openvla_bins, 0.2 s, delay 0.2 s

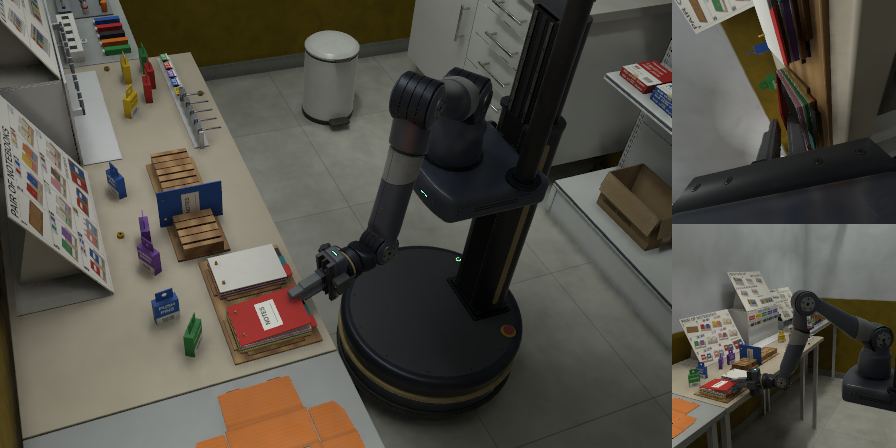R -85 149 1496, -80 46 -39, 5 69 72, 12. Base. Camera 1182, 7 -73 -68

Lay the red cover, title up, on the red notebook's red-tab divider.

139 126 131 128 128 128 33 128 128 128
